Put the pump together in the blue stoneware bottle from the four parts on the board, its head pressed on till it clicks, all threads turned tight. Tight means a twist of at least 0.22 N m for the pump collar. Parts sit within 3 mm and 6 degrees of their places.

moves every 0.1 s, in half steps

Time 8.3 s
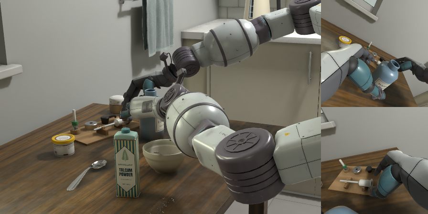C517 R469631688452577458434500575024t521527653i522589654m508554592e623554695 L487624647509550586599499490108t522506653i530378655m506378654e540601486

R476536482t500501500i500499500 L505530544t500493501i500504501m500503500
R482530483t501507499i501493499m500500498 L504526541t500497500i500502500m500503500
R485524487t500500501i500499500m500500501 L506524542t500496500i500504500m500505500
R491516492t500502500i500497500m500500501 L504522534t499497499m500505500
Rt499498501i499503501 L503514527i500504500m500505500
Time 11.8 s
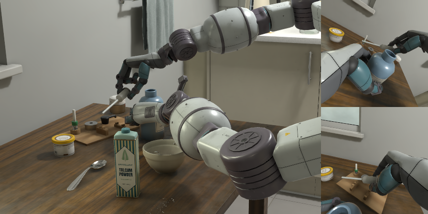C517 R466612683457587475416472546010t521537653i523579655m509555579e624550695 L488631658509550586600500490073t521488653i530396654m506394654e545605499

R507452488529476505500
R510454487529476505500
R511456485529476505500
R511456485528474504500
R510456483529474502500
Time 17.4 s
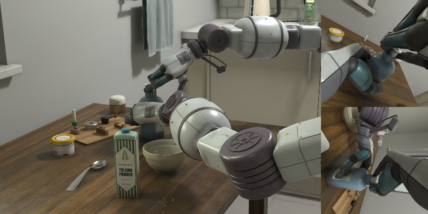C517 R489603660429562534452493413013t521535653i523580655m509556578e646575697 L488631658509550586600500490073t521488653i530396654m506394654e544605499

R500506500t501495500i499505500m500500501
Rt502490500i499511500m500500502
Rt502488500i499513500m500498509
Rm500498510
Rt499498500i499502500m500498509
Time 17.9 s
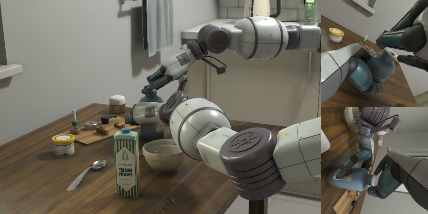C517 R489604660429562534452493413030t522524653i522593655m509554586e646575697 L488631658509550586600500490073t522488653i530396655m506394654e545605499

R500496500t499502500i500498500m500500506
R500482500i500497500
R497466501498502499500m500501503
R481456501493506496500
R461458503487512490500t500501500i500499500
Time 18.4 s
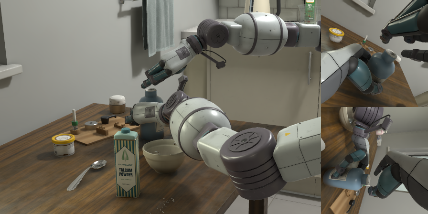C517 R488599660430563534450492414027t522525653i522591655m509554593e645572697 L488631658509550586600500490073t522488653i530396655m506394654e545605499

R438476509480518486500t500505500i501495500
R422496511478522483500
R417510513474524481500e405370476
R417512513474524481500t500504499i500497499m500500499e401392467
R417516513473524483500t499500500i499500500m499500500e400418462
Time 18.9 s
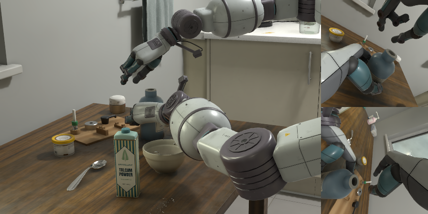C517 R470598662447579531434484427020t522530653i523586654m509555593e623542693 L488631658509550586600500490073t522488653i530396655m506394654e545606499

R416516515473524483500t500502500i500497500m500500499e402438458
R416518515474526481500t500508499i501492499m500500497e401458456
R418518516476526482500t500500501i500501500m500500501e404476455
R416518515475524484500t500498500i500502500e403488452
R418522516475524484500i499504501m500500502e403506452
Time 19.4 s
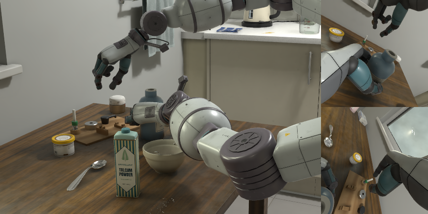C517 R450602665467592520417482447016t521533653i523584654m508554593e598532682 L488631658509550586600500490073t522488653i530396655m506394654e545606499

R418520516475524484500e402516449
R418522516476524482500
R418522516475524484500
R422522516477524485500
R437520515480520486500
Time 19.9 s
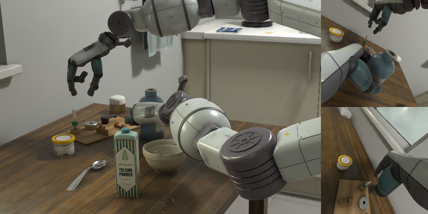C517 R431607667483599504407486467019t521531653i522585655m509554593e572539666 L488631658509550586600500490073t522488653i530396655m506394654e545605499

R455514511487514490500
R478508506493508496500
R494502503
hold
hold
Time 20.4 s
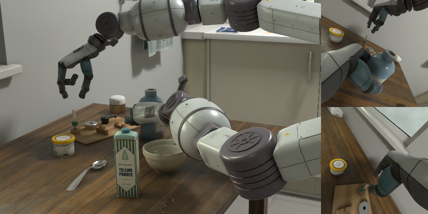C517 R424609669489599496403489477019t521531653i522585655m509554593e564544659 L488631658509550586600500490073t522488653i530396655m506394654e545605499

R500516500t500502500i500498500
R497530501t500505500i501495500
R499544502
R497544501t500501500i500499500
R500542500t500504499i500495499m500500499
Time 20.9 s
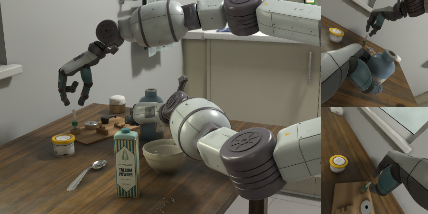C517 R423616669489599496403489476012t522535653i523581655m509554593e563548659 L488631658509550586600500490073t522488653i530396655m506394654e545605499

R498538499t500499500i500499500m500500501
R497532501t500501500i500498500m500500501
R496528500t500505499i501494499m500500498
R498516499t500500501i500501500m500500499
Rt500501500i500498500
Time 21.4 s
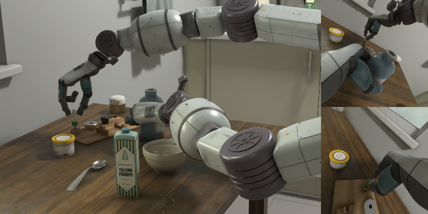C517 R423625669489599496403489476007t522538652i524576654m509554592e562552658 L488631658509550586600500490073t522488653i530396655m506394654e545605499

Rt499498501i499504501m500500501
Rt500501500i500500501m500500501
Rt500504500i501497500
Rt500505500i501494500
Rt500505500i501494500
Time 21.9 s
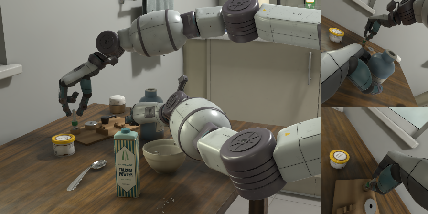C517 R423625669489599496403489476004t522541653i524575655m509554593e562552659 L488631658509550586600500490073t522488653i530396655m506394654e545605499

Rt500504500i500495500
Rt500504500i500494500
Rt500504500i501494500
Rt500501499i501497499
Rt500507498i501492497m500500498
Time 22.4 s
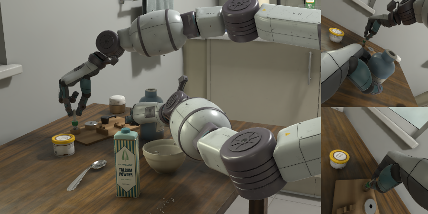C517 R423624669489599496403489477000t522543653i525570656m509554593e562552659 L488631658509550586600500490073t522488653i530396655m506394654e545605499

Rt501513496i502487495m500499496
Rt501515495i502486495
Rt502516495i503485495m500500496
Rm500500496
Rm500500496
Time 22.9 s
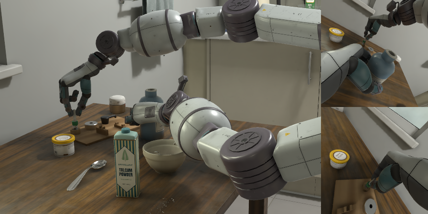C517 R423625669489599496403489477000t521545653i525569655m509554587e562552659 L488631658509550586600500490073t522488653i530396655m506394654e545605499

Rm500500496
R500498500
R500482500m500500496
R500464500
R505444498t505515495m500500497
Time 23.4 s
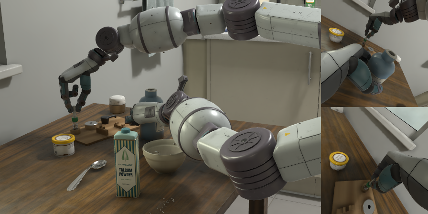C517 R423620669489599496403489477000t520545653i526569655m509554581e562550659 L488631658509550586600500490073t522488653i530396655m506394654e545605499

R517432498500496500500m500501498e525470521
R544426495500492500500e552456543
R568426493500490500500
R588426490500490500500t505514496m500501499
R596432488498488499500
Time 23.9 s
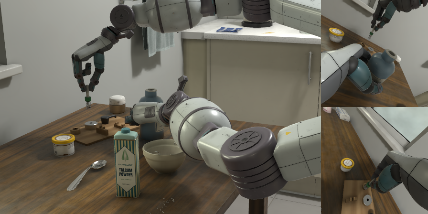C517 R438602667489599496405488470000t520545653i526569655m509555579e577538670 L488631658509550586600500490073t522488653i530396655m506394654e545605499

R599438487499488497500
R599442487499488497500
R602444486498488499500
R605448488497488498500
R608454487497488496500t506515495
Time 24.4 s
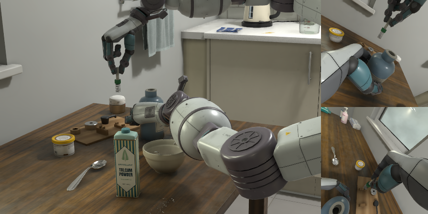C517 R464587664489599495409488461000t520545653i526569655m509556579e603534685 L488631658509550586600500490073t522488653i530396655m506394654e545605499

R608460487499488497500
R602472486499488497500
R591480489499488497500
R569492491
R547498494497494496500
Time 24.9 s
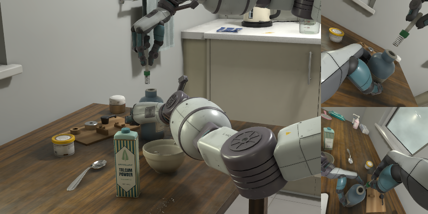C517 R486582661490599495412488453000t522545653i526569655m509556579e623542694 L488631658509550586600500490073t522488653i530396655m506394654e545605499

R524502495
hold
R501500498500500500500
R500498500500500500500
R500500500
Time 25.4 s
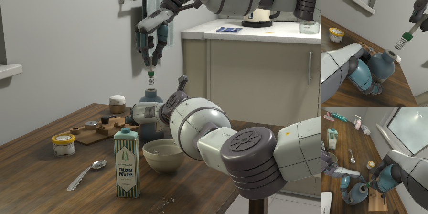C517 R488582661491599494413489452000t522545653i526569655m509556579e626544694 L488631658509550586600500490073t522488653i530396655m506394654e545605499

R498508499
R499520497502500501500
R499526497t506515495
R501530498
R500532500
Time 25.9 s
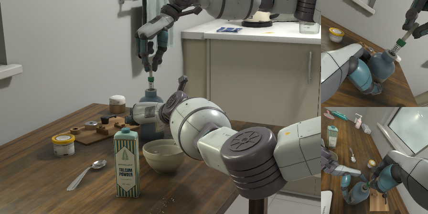C517 R488587660490599495413489452000t523545653i526569655m509556579e626545694 L488631658509550586600500490073t522488653i530396655m506394654e545605499

R500532500
R500528500
R500524500
R500514500
hold
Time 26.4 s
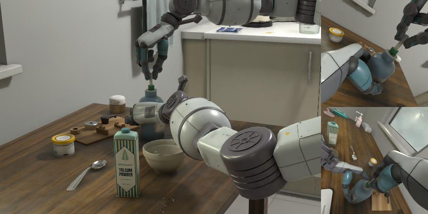C517 R488593660490599495413489452000t523545653i526569655m509556579e626547695 L488631658509550586600500490073t522488653i530396655m506394654e545605499

hold
R501508498t506517494i502483493
R500514500t506519493i502481492
R500520500t505520493
R500522500
R500528500
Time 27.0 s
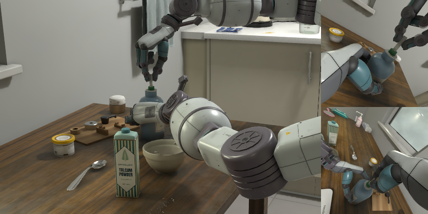C517 R488595660490599494413488452000t523545653i524569655m509556579e626547695 L488631658509550586600500490073t522488653i530396655m506394654e545605500

R499532502
R499532502
R500530500
R500524500
hold
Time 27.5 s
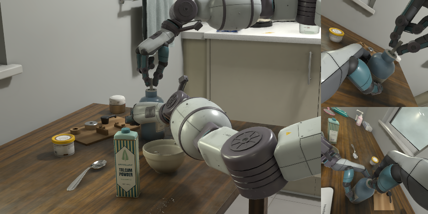C517 R488599660490599494413489452000t525545653i524569655m509556579e626548695 L488631658509550586600500490073t522488653i530396655m506394654e545605500

R499504502
R499500502
R499498502
R500496500
R500494500t501516495i503483494
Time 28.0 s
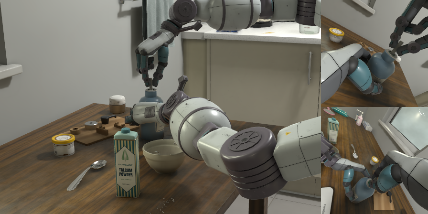C517 R488599660490599494413489452000t525545653i524569655m509556579e626548695 L488631658509550586600500490073t522488653i530396655m506394654e545605499

Rt500510497i502489496m500500499
R500498500t500508498i501491497
hold
Ri501492497
Rt500502500i500501501m500499504
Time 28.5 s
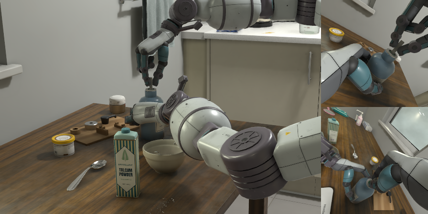C517 R488598660490599495413489452000t525544653i524569655m509556578e626548695 L488631658509550586600500490073t522488653i530396655m506394654e545605499

Rt498485503i499521503m499499529 Lm499508499
Rt498466503i503543502m498526564
Rt497448499i506547500m497557570
Rt499458497i509539497m501568547
Rt499473496i507522496
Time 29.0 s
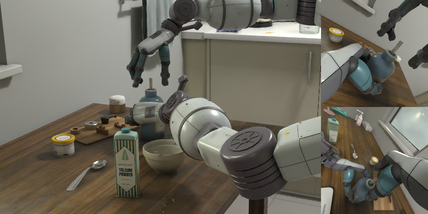C517 R488598660490599495413489452075t522506656i528614658m506589649e626548695 L488631658509550586600500490073t522488653i529396655m505394654e545605499

Rt500488497i504511497m503521501 L500500500
Rm501514499
hold
hold
Rt500499500
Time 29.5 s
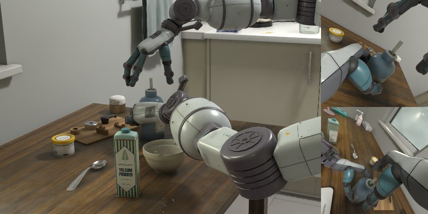C517 R488598660490599495413489452119t522487652i533630654m509630654e626548695 L488631658509550586600500490073t522488653i529396655m505394654e545605499

R500498500t500506501i500498500m500498500
R500482500t500510501i500495501m500494500
R495464502500502500500t500512501i500492501m500491500
R474452510501508498500t500512501i501491500m500489500
R445458520502516497500i500490500m500489500
